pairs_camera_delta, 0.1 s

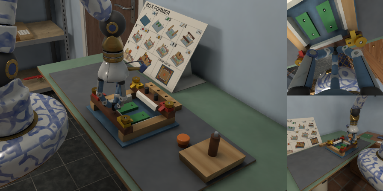R -92 25 937, -3 87 49, -30 45 -84, 10, tips 0 -12 145, 12 6 146, -12 6 146. Base. Camera 609, 3 -86 -51

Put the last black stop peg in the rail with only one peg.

position x=+0 y=+8 z=+3 grip=-10 thumb thumb_x=+0 thumb_y=+10 thumb_z=-5 index index_x=-18 index_y=-6 index_z=-9 middle middle_x=+17 middle_y=-7 middle_z=-10
